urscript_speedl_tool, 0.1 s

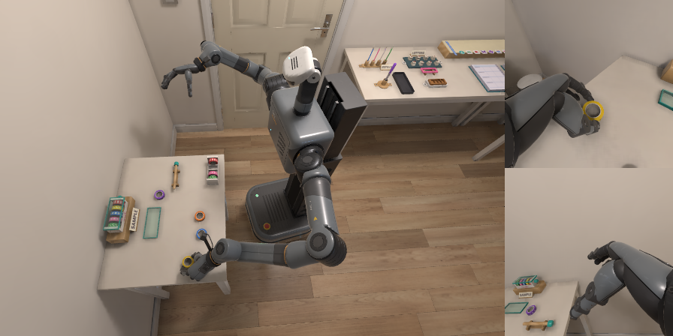R -308 818 880, -28 61 -74, -96 -21 20, 96, tips 17 -13 122, 29 106 124, 6 107 125, -18 107 121. L -219 1081 195, -50 80 34, 49 -7 87, 23, tips 16 -18 123, 26 -71 125, 6 -44 65, -13 -41 58. Base. Camera 1105, 3 86 51, 100 -3 0

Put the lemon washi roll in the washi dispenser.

speedl(in_tool([0.000, 0.000, 0.000, 0.00, 0.00, 0.00]), a=5) # right
rq_move(0) # right
set_thumb([0.000, 0.000, 0.000]) # right
set_index([0.000, 0.000, 0.000]) # right
set_middle([0.000, 0.000, 0.000]) # right
set_ring([0.000, 0.000, 0.000]) # right
speedl(in_tool([0.132, 0.089, -0.128, 0.13, -0.62, 0.40]), a=5) # left
rq_move(233) # left
set_thumb([0.000, 0.000, 0.000]) # left
set_index([0.000, 0.000, 0.000]) # left
set_middle([0.000, 0.000, 0.000]) # left
set_ring([-0.001, -0.007, -0.010]) # left
set_base([0.000, 0.000, 0.00])
